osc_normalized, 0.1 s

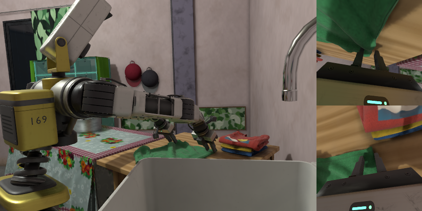R 707 -142 24, 58 3 -81, 0 -100 -4, 31. L 711 111 26, 60 -4 -80, 1 100 -5, 30. Base. Camera -337 -827 400, 71 70 -12, 70 -71 -5

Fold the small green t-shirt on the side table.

[-0.002, -0.004, -0.008, 0.000, 0.000, 0.000, 0.45, 0.001, -0.001, -0.006, 0.000, 0.000, 0.000, 0.45, 0.000, 0.000, 0.000]
